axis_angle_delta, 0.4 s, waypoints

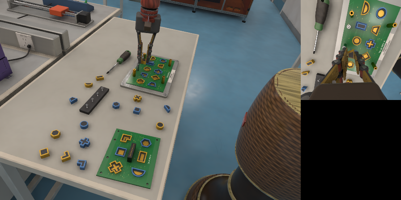R 659 -59 90, 1 1 -100, -89 -45 -1, 18. Camera 335 660 531, 27 -71 -65, -90 -43 11

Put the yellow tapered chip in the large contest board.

position: -4.5 -9.1 -2.5; rotation: -0.03 0.04 -1.00 15.8; gripper: 0.9
